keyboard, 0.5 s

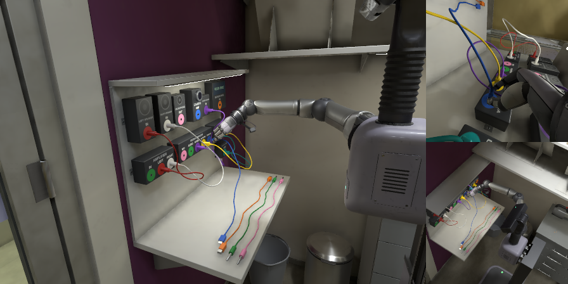R -4 311 1036, -70 67 25, -38 -5 -92, 6, tips 8 24 104, 15 47 105, 6 38 53, -8 36 47. Base. Camera 534, -1 30 96, 100 4 0

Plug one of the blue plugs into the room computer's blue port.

> r1 w1 k2 j1 x6 thumb 1 1 -1
